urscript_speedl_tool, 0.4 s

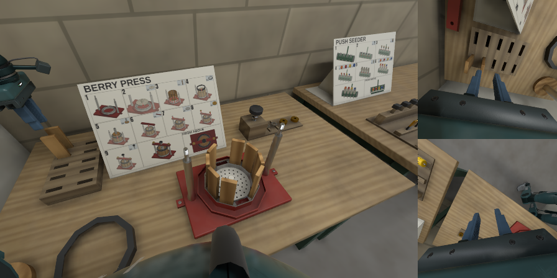R 526 207 302, 0 100 0, -39 0 -92, 33. L -477 298 390, 2 100 0, 36 -1 -93, 27. Base. Head 5 43. Camera 492, 0 68 73, 100 0 0

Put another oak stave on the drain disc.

speedl(in_tool([0.000, 0.000, 0.000, 0.00, 0.00, 0.00]), a=5) # right
rq_move(179) # right
speedl(in_tool([-0.029, -0.024, 0.160, 0.02, -0.01, 0.03]), a=5) # left
rq_move(192) # left
set_base([0.000, 0.000, 0.000])
set_head([0.00, 0.00])
